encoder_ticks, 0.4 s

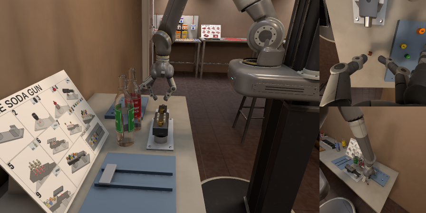R joints 15 30 -3 128 0 24 -37, 462 -117 83, 3 1 -100, 99 14 3, 29, tips 0 -27 176, 30 125 157, 0 25 178, -30 125 157. Torso joints 761. Base. Camera 298 879 451, 15 -91 -39, -98 -17 2
2213,2394,2019,3503,2053,2316,1629,29,0,-27,176,30,125,157,0,25,178,-30,125,157,761,0,0,2048

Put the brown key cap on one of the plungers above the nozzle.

2118,2410,1917,3504,2174,2315,1905,30,0,-28,176,30,124,157,0,25,178,-30,124,157,761,0,0,2048
